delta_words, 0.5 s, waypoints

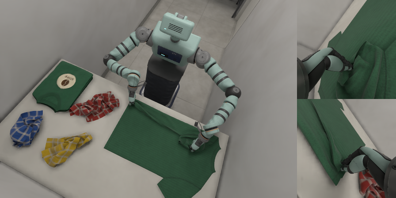R -7 1052 492, 0 100 0, -17 0 -99, 0, tips 12 31 105, 18 42 105, 3 43 106. L 382 1054 196, 0 100 0, 57 0 82, 0, tips 12 -36 105, 18 -38 104, 3 -43 108. Base. Camera 1898, 9 89 45, 99 -10 0

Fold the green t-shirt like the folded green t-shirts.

R left 5 up 7 near 7t507540476i497475485m501485491 L left 2 up 12 near 9t506460475i497523486m502518489
